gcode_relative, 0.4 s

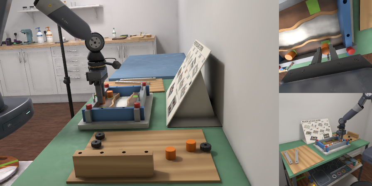R 462 145 83, 0 1 -100, 1 -100 -1, 26. Base. Camera 736 -790 379, -12 95 -28, 99 11 -7

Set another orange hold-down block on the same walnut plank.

G91 G1 X0.4 Y-0.7 Z-7.7 A0.0 B0.0 C0.0 S0.4
